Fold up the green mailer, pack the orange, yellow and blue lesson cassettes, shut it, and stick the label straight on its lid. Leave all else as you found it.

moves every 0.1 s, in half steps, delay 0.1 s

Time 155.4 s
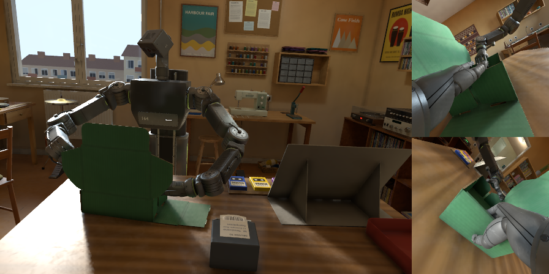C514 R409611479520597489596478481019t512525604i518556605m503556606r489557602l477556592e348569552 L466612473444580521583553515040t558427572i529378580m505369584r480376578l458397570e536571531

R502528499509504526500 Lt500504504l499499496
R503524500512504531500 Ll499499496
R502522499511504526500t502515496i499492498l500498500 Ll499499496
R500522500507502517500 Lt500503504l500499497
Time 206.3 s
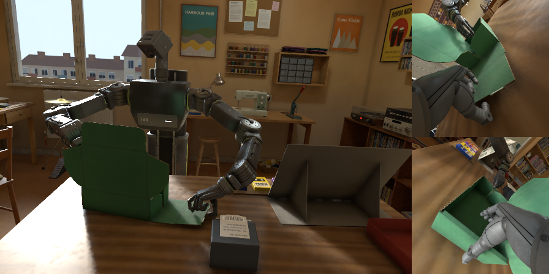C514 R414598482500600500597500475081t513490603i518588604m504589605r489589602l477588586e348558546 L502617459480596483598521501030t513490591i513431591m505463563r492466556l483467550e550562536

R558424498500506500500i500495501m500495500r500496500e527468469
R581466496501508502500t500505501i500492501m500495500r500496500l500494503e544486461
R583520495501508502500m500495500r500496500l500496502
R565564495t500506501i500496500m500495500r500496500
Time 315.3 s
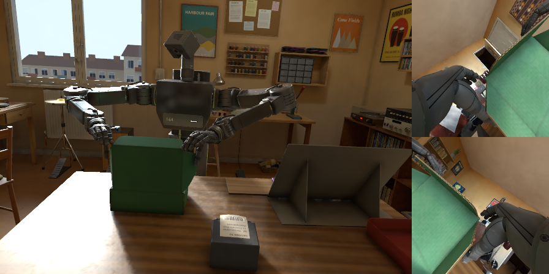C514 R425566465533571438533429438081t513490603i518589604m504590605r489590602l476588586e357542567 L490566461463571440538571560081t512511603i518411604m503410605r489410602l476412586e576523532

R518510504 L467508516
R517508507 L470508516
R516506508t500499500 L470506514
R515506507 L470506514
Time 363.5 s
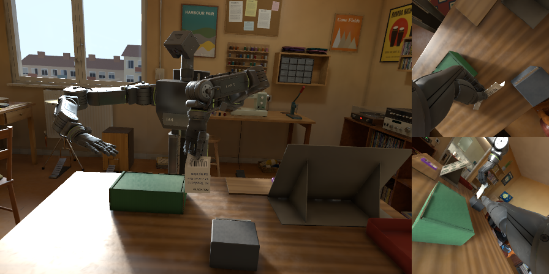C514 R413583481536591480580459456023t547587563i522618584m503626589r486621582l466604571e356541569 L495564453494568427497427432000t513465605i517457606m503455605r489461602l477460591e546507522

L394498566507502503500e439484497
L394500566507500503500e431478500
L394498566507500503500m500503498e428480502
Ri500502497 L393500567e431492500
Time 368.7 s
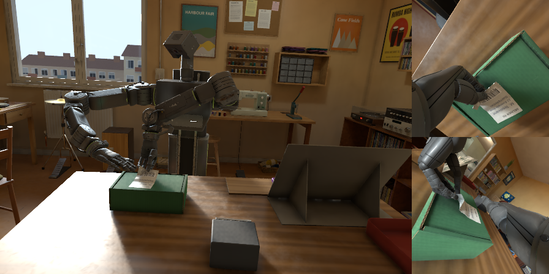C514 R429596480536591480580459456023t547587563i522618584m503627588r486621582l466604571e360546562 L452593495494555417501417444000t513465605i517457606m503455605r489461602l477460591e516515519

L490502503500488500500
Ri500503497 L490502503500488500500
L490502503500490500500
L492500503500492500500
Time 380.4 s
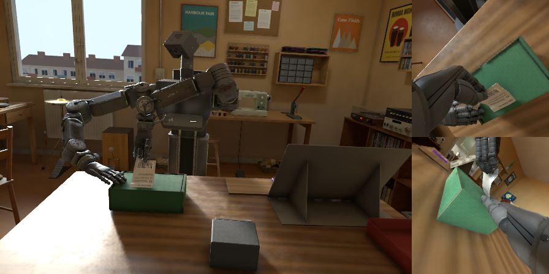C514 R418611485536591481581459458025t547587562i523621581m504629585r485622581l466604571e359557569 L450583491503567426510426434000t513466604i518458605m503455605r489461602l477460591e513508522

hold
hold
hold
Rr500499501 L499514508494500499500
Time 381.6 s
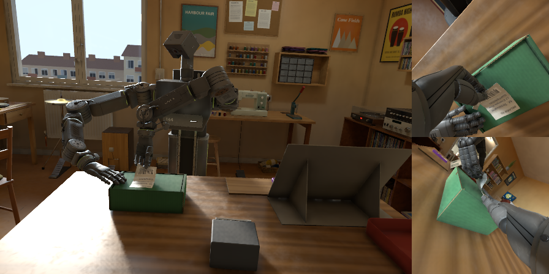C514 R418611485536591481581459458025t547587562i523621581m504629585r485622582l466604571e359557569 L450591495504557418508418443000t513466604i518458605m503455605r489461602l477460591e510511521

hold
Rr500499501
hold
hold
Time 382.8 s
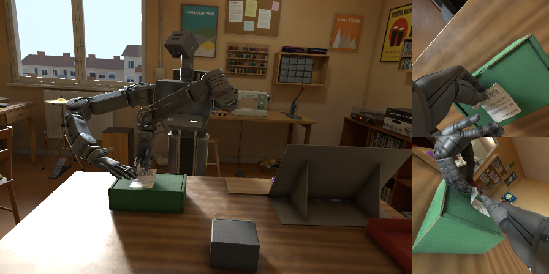C514 R433604481536591481581459457025t547587562i523621581m504628586r485621584l466604571e363553560 L450593495504555417508417445000t513466604i518458605m503455605r489461602l477460591e510513521

R537524503
R516530506r500501499
R505532507r500500499
R501530504r500499501
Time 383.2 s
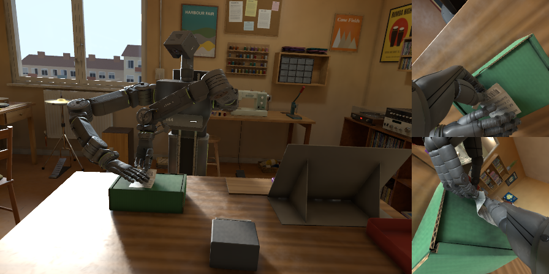C514 R440607481536591481581459458025t547587562i523621581m504629585r485622581l466604571e365555558 L450593495504555417508417445000t513466604i518458605m503455605r489461602l477460591e510513521

R500524503r500499501
R497520502
R497514502
R497512502m500499501
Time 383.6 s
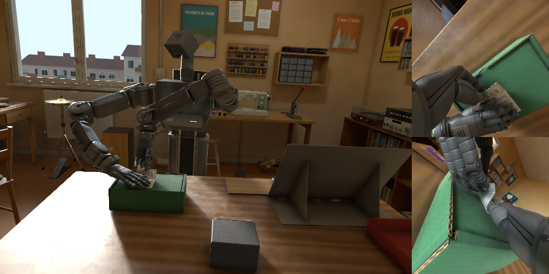C514 R440611481536591481581459458025t547587562i523621581m504630585r485622582l466604571e366558558 L450593495504555417508417445000t513466604i518458606m503455605r489461602l477460591e510513521

hold
R497510502
Ri499499502
Rm499498502
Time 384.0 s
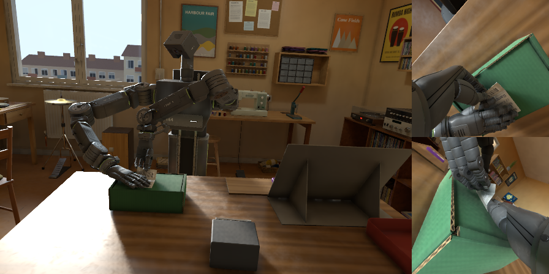C514 R440611481537591480581458458026t546588562i523621580m504631584r486623581l466604571e366559558 L450594495504556417508417445000t513466604i518457606m503455605r489461602l477460591e510513521

Rt500499501m499497503r499498502
Rr499498503
Rt501499501m499497504 L497498502t501495499i500503499m500501500
Rt502499501r499497503 L498494501t499500500i500499500m500501500e517510493
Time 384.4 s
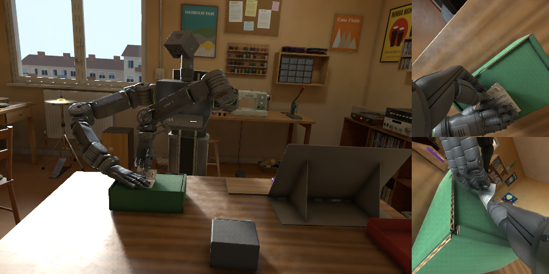C514 R440611481537591480581458458025t544588562i523622580m504630584r486623581l466604571e366559558 L450594495504556417508417445000t513466604i518457606m503455605r489461602l477460591e510513521

Rt502499501m499496504r499496504 L499490498t500501500m500499500r500499500l500499500e519510492
R498510504t503499501 L498490501t500501500i500498501m500498500r500498500l500498500
Ri500498501m499496504r499497503 L499488506t500499499i500499500m500500499r500499500l500499500
L498486511t500500499m500500499r500499500l500499500
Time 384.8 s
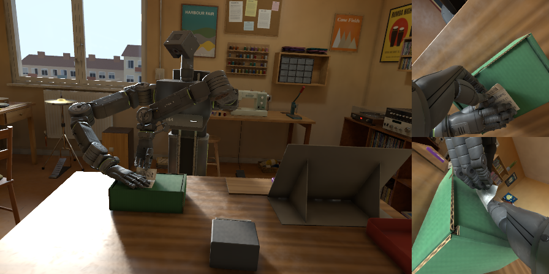C514 R440611481537591480581458458026t546587563i522621581m504630584r485622581l466604571e366559558 L450592494504556417508417445000t513468605i518456606m503454605r489461602l477459591e511514520

Rt500499500 L497482517t500504500i500496500m500496500r500495500l499496500
Rt502499500i499498502m498496505 L497478524t500511500i500486498m500491499r500488500l500484500
Rt502499500i499499501 L496476530t500511500i500483497m500486500r500484500l500484501
Rt503498501m498496505 L497476534i499488495
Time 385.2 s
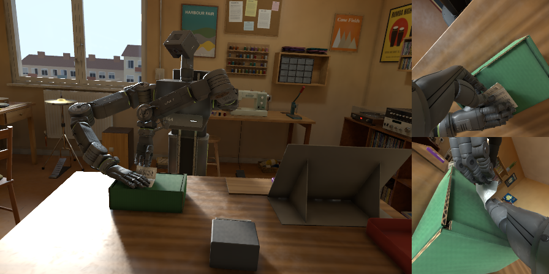C514 R440611481537591480580458458025t547587562i523621580m504629585r486622581l466604571e366559559 L450589497504555417508417445015t513473604i518447607m503446605r489453602l476450592e511512521

L495476538i499489496m501495499r500492500l501494500
Rt501499502 L495476541i500498500
Rt500499502r500499501 L494474543i500504502m501502498
Rt496501501i499499501m497495505 L496476540i500507503m500504500l500499500
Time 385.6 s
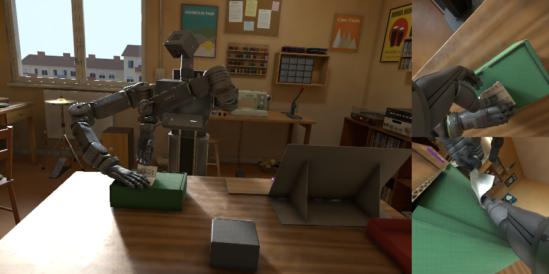C514 R440612481537591480580457458027t550586562i523621580m504630585r484620583l466604571e366559559 L450585502504555417508417445030t513479604i517436603m503437605r489442602l477441592e511509522

Rt498501501r501500500 L498482531m500505501e512496499
Rt499500500
Rt499501500m497494506 Lm500502500
Rt499500500i499499502r501500500
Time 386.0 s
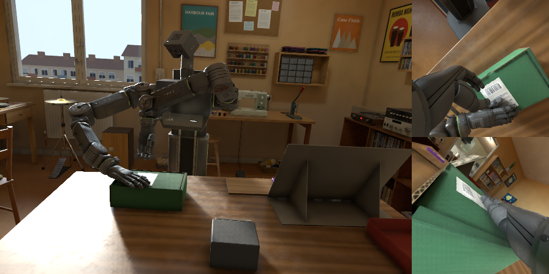C514 R440612481537591480580458458027t549586563i522621579m504630584r484621583l466604571e366559559 L449582507504555417508417445025t513479604i517442606m504442606r489442602l477440592e511508522

Rt498501500m497494507
Ri499498503r501500500
Ri499496505
Rm497493507
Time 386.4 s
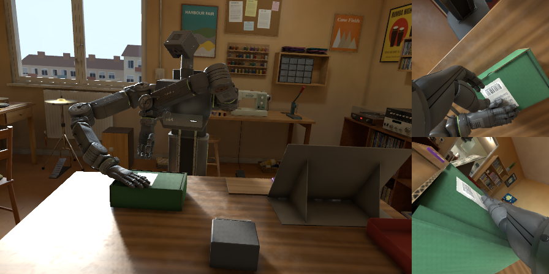C514 R440612481537590480580457459025t547587563i522621581m504629585r485621583l466604571e366559559 L449582507504555417508417445024t513479604i517442606m504442605r489442602l477440592e511508522

Ri499496505r502500500
Rr501501500
Rm497493507
Ri500496505
Ri500496504r499500499
Ri500497503r499501498
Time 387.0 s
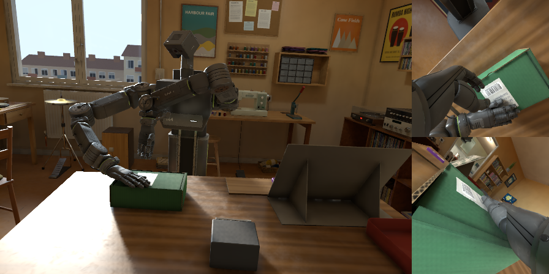C514 R440611481538590480580457459025t546587563i522621581m504629585r486622582l466604571e366559559 L449582507504555417508417445024t513479604i517442606m504442605r489442602l477440592e511508522

Ri500496504r499500499
R498508501 L501498502t499504501i500497500m500496500r500496500l500496500
R497496502m497493507 L522482504t499506501i500494500m500494500r500494500l500493500
R497484507 L549464507t500503500i500497500m500497500r500497500l500497500
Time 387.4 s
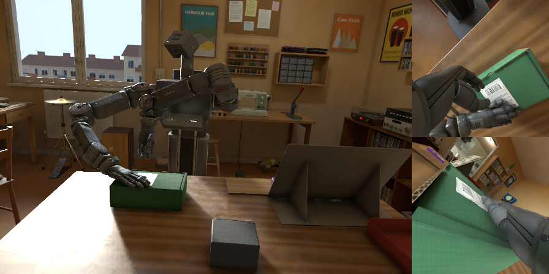C514 R440611481538590479580457459025t546587563i522620581m504629586r485621583l466604571e366559559 L450582507504555417508417445028t513481604i517441606m504440605r489440602l477438592e512507522

R501478526502504503500m497494507 L579446510t500506500i500494500m500494500r500494500l500494500
R502478548502508503500r500503496 L597436512t500501500i500499500m500499500r500499500l500499500e612446516
R504494554501508502500i500502498m499497503r500503497 L608436514t500506500i500494500m500494500r500494500l500494500e616432532
R500512544i500503497m502502497 L614440515t500502500i500499500m500499500r500499500l500499500e621428546
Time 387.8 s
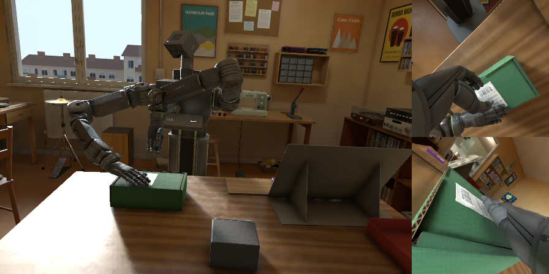C514 R440608485535591479580459456020t546587563i522617585m501623592r485620584l466604571e362554561 L463573508504555417508417445037t512486605i517436606m504435605r489435602l477433592e528498524

R500528527i500503497m503506494r500502497 L618446514t500507500i500493500m500494500r500494500l500494500e631448549
R499532516m503506494r500502498 L620452510t500502500i500499500m500499500r500499500l500499500e640472548
R500524507r500500499 L617458510t500506500i500494500m500494500r500494500l500494499e640492548
R499512506i500501499m502500500r500499501 L605464509t500510500i500490500m500490500r500490500l500492498e623494552
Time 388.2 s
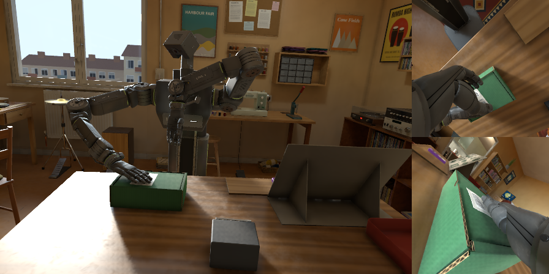C514 R440611490535591479579459455026t546587563i522621581m503630585r485623580l466604571e361556563 L483564510503555417508417445047t512490605i517431606m503431605r489431602l477429592e549491533

R497494507i501500499 L570476509t500515500i500485500m500484500r500487500l500488496e583496541
R498480514m502497503 L535488504t500517498i500484498m500483500r500484500l500488495
R498476528m502497503 L510496503
R499484543m500500499e490466503 Lr500493500l500494497
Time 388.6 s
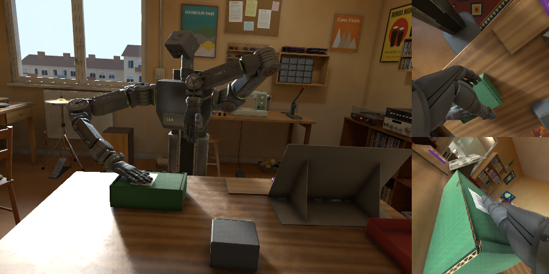C514 R441610491535591479579459455024t546587563i523620582m504627588r485622582l466604570e360553564 L494560511504555417508417445080t512507604i517414605m503414606r489414603l477416588e559490538

R499502543i500501499m499500500
R499516530m499503496
R499526516
R499526506i500502498
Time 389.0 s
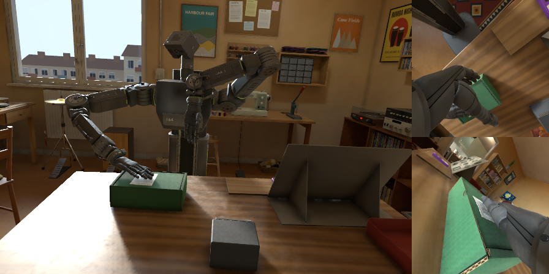C514 R441609497535591479579459455023t546587563i523620582m504626590r485622582l466604570e358551566 L495559511504555417508417445081t512511603i517411604m503411605r489410602l476412586e559490538

R498520504m500502497
R498512504
R499494506i500499500m501500499
R497480510m501497503
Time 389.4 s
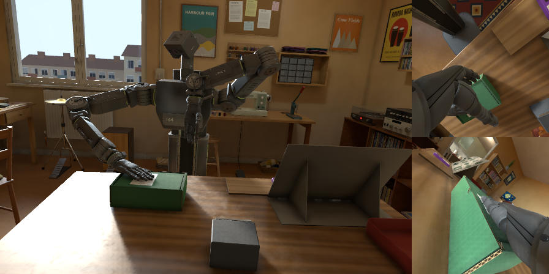C514 R441612497536591478579458455026t546587563i522622580m503630585r485623581l466604570e359553567 L494559511504555417508417445081t512511603i517411604m503410605r489410602l476412586e559490538

R492478530m502500499
R486484546m501501497
R485502548m500501499
R488516531
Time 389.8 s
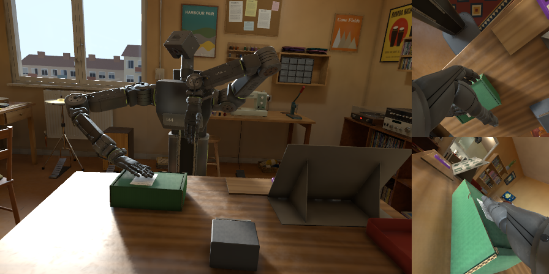C514 R440608502535591479579459455023t546587563i522619584m504627588r485622582l466604570e356549571 L495560510504556417508417445081t512511603i517411604m503410605r489410602l476412586e559490538

R492526516m500501499
R496528505m500501498
R498522504m500501498
R497512502m500501499
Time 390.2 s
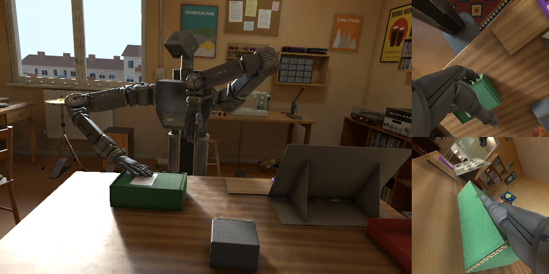C514 R439611505535591479579459455024t546587563i522620583m504629586r485622582l466604570e355551572 L495559511504556417508417445081t512511603i517411604m503410605r489410602l476412586e559490538

R497490502
R494466502m500500499e500460483
R479448505i501500499m500500499
R458440510i500500499m500502498
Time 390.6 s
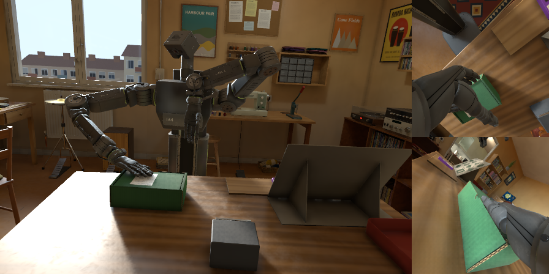C514 R439609505535591479579459455024t546587563i522619584m504629586r485622582l466604570e355548573 L495560510505556417508417445081t512511603i517411604m503410605r489410602l476412586e559489538

R437436515i500500499m500502498
R421432517i500500499
R415426519i500500499m500502498
R412424518i500503496
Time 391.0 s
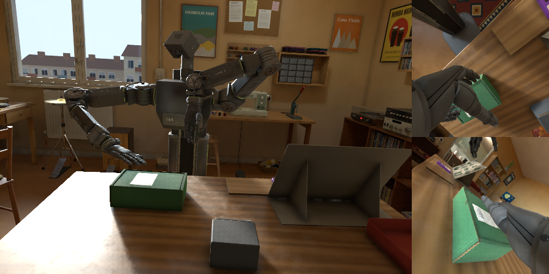C514 R429597507535591479579459455023t547587563i522617586m504630585r485622582l466604570e350543584 L494559511504555417508417445081t512511603i517411604m503410605r489410602l476412586e559489538

R417428518
R426436516
R449458512
R473478507
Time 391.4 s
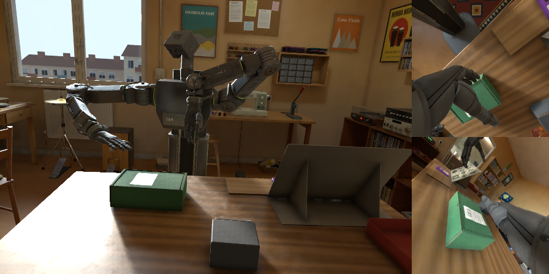C514 R416585510535591479579459455024t547587563i522618585m504630585r485622582l466604570e348540594 L495559511504555417508417445081t512511603i517411604m503410605r489410602l476412586e559489538

hold
hold
hold
hold
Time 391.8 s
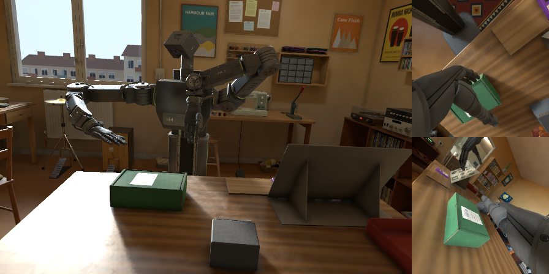C514 R414583510535591479579459455024t547587563i522618585m504630585r485622582l466604570e348540595 L495559511504556417508417445081t512511603i517411604m503410605r489410602l476412586e559489538

hold
hold
R497504502 L498500504
hold
hold
R497502502 L497500502
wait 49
R508520480
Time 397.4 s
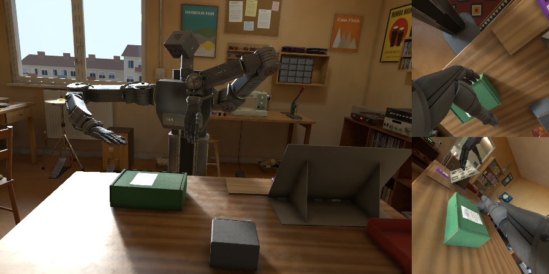C514 R414584510535591479579459455024t547587563i522618585m504630585r485622582l466604570e348540595 L494559511504556417508417445081t512511603i517411604m503410605r489410602l476412586e559489538

R517538456
R529558430e521520402
R535568418
R537572414
